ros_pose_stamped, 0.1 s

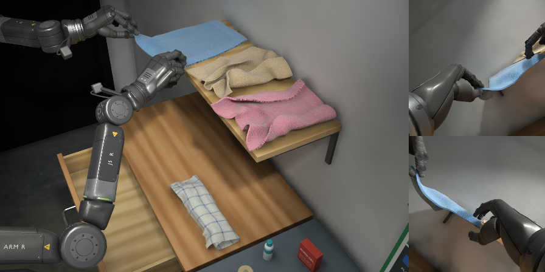R 713 -6 1099, 79 32 -52, 48 20 85, 39, tips 15 21 124, 24 75 126, 7 76 125, -10 40 66, -21 39 60. L 671 192 1129, 84 -14 -53, -52 9 -85, 0, tips 15 -38 125, 25 -51 126, 9 -52 126, -10 -43 56, -22 -42 51. Base. Camera 348 -911 1771, 32 66 -68, 89 -45 -1
right_pose: {position: {x: 0.7132, y: -0.0061, z: 1.0990}, orientation: {x: 0.484, y: 0.726, z: 0.404, w: 0.274}}
right_gripper: {position: 0.0392}
right_thumb: {thumb_x: 0.0153, thumb_y: 0.0213, thumb_z: 0.1245}
right_index: {index_x: 0.0239, index_y: 0.0749, index_z: 0.1255}
right_middle: {middle_x: 0.0067, middle_y: 0.0762, middle_z: 0.1255}
right_ring: {ring_x: -0.0098, ring_y: 0.0401, ring_z: 0.0658}
right_little: {little_x: -0.0214, little_y: 0.0387, little_z: 0.0598}
left_pose: {position: {x: 0.6708, y: 0.1924, z: 1.1286}, orientation: {x: -0.565, y: 0.668, z: -0.371, w: 0.311}}
left_gripper: {position: 0.0000}
left_thumb: {thumb_x: 0.0153, thumb_y: -0.0385, thumb_z: 0.1252}
left_index: {index_x: 0.0250, index_y: -0.0505, index_z: 0.1258}
left_middle: {middle_x: 0.0088, middle_y: -0.0517, middle_z: 0.1265}
left_ring: {ring_x: -0.0101, ring_y: -0.0431, ring_z: 0.0558}
left_little: {little_x: -0.0218, little_y: -0.0419, little_z: 0.0509}
base: {forward: 0.0000, left: 0.0000, turn_left: 0.000}

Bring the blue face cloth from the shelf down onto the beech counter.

right_pose: {position: {x: 0.7134, y: -0.0047, z: 1.0996}, orientation: {x: 0.485, y: 0.727, z: 0.403, w: 0.273}}
right_gripper: {position: 0.0323}
right_thumb: {thumb_x: 0.0153, thumb_y: 0.0257, thumb_z: 0.1245}
right_index: {index_x: 0.0238, index_y: 0.0694, index_z: 0.1255}
right_middle: {middle_x: 0.0063, middle_y: 0.0749, middle_z: 0.1250}
right_ring: {ring_x: -0.0098, ring_y: 0.0393, ring_z: 0.0652}
right_little: {little_x: -0.0211, little_y: 0.0388, little_z: 0.0595}
left_pose: {position: {x: 0.6707, y: 0.1922, z: 1.1288}, orientation: {x: -0.565, y: 0.668, z: -0.371, w: 0.311}}
left_thumb: {thumb_x: 0.0171, thumb_y: -0.0633, thumb_z: 0.1149}
left_index: {index_x: 0.0201, index_y: -0.0371, index_z: 0.1205}
left_middle: {middle_x: 0.0055, middle_y: -0.0387, middle_z: 0.1191}
left_ring: {ring_x: -0.0102, ring_y: -0.0434, ring_z: 0.0557}
left_little: {little_x: -0.0214, little_y: -0.0419, little_z: 0.0509}
